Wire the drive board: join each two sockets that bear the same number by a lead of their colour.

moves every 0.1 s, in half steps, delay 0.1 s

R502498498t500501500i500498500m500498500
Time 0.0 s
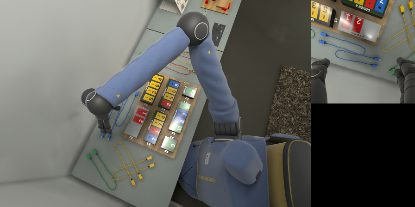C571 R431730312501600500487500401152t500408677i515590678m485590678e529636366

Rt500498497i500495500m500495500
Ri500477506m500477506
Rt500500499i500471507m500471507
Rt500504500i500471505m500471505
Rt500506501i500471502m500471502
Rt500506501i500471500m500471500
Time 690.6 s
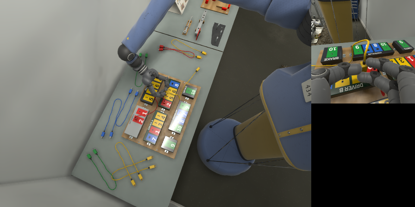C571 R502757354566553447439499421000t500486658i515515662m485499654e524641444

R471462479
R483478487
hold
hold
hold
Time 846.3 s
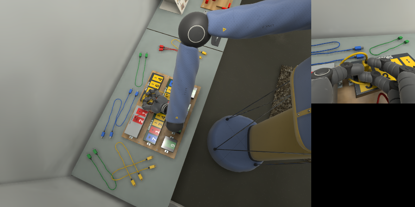C571 R474769352437553556564495577000t500491659i515518664m485500657e531632363

hold
hold
R502504500
hold
R504506499
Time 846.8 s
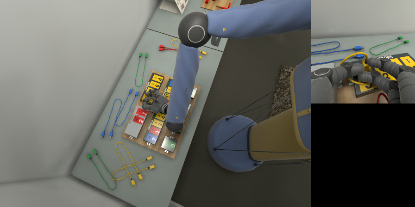C571 R474769352437553556564495577000t500491659i515518664m485500657e531632363

hold
hold
R502506500
hold
hold
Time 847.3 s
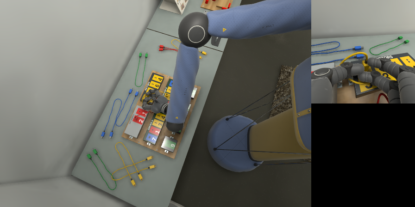C571 R474769352437553556564495577000t500491659i515518664m485500657e531632363

hold
hold
hold
R504508499
hold
R504510499
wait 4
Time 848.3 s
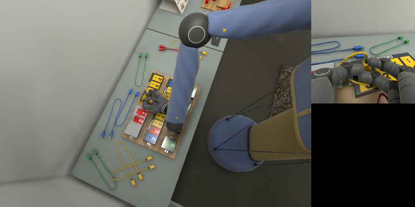C571 R474769352437553556564495577000t500491659i515518665m485500657e531633362

hold
hold
hold
hold
hold
hold
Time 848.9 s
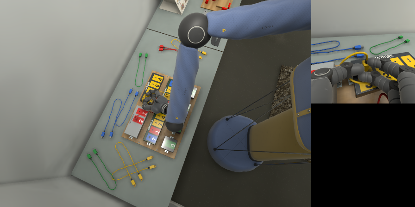C571 R474770352437553556564495577000t500491659i515518665m485500657e531633363

hold
hold
R504504497
R504506497
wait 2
R504508499
R504510499
hold
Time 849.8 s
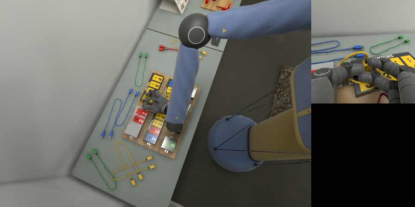C571 R474770352437553556564495577000t500491659i515518665m485500657e531633362

hold
R502508500
R502506500
R502504500
R502502500
R502500500
R502498500
